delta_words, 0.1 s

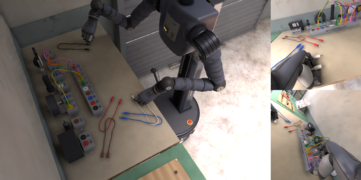R -269 1022 1056, -20 95 -24, -18 -28 -94, 11, tips 18 28 106, 18 65 108, 6 44 75, -10 40 66, -22 39 60. L 31 1218 795, -26 90 36, 81 0 58, 11, tips 18 -28 106, 17 -65 108, 6 -43 74, -10 -40 66, -21 -39 60. Base. Camera 1214, 0 82 57, 100 0 0

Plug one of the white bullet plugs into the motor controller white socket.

R left 1 close 1i500500500m500500499r500500500l500500500 L down 2 tipaway 0 close 7t500495500i501505500m500500500r500500500l500500500 B500500500
